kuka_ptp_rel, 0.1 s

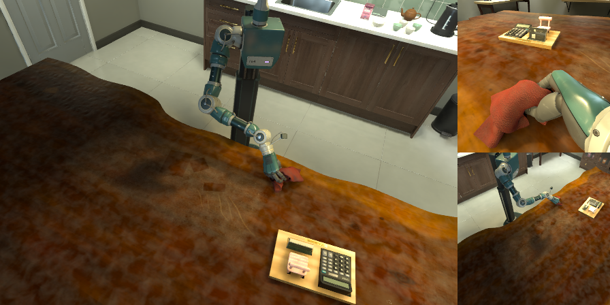R joints 37 15 -63 80 7 -44 93, 604 119 782, 15 59 -79, 98 -22 2, 11, tips 14 28 125, 25 52 126, 7 55 125, -10 43 56, -22 42 51. Torso joints 713. Base. Camera 1473 -247 1840, -70 8 -71, 4 100 7

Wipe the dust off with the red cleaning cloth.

PTP_REL {A1 0.46, A2 -0.08, A3 0.57, A4 -1.30, A5 0.35, A6 0.39, A7 -0.10}
GRIP(0.0)
